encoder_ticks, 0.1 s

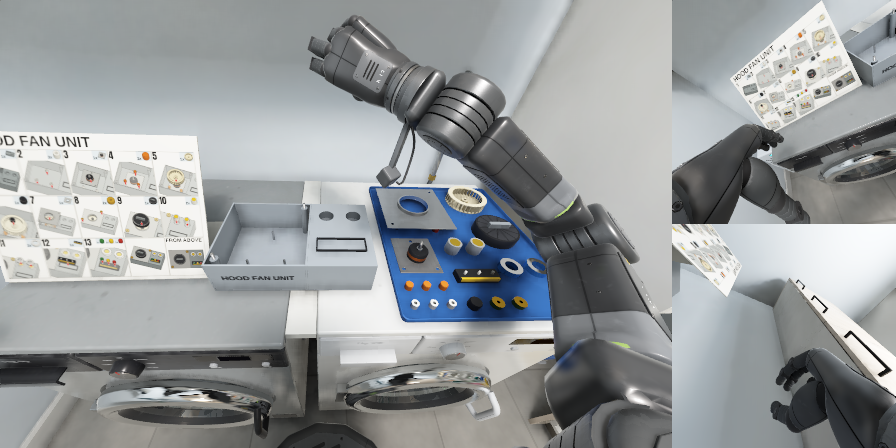R joints 86 57 -46 123 34 -40 -12, 558 -179 389, 100 -9 -5, 10 90 43, 22, tips 15 28 124, 24 66 125, 6 65 125, -10 40 66, -22 39 59. L joints 123 100 -74 124 97 -92 20, 331 421 205, 0 0 -100, -100 9 0, 96, tips 15 12 123, 21 -106 124, 4 -106 125, -13 -107 122, -28 -104 102. Torso joints 204. Base. Head -20 35. Camera 141 -29 445, 69 -28 -67, -34 -94 5
3030,2698,1521,3444,2430,1593,1912,22,15,28,124,24,66,125,6,65,125,-10,40,66,-22,39,59,3447,3187,1210,3454,3155,1005,2273,96,15,12,123,21,-106,124,4,-106,125,-13,-107,122,-28,-104,102,204,0,0,2048,1820,2446

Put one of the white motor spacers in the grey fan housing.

3048,2703,1530,3485,2604,1419,2089,22,15,28,124,24,66,125,6,65,125,-10,40,66,-21,39,60,3448,3187,1212,3453,3156,1003,2273,96,15,12,123,21,-106,124,4,-106,125,-13,-107,122,-28,-104,102,203,0,0,2048,1820,2446
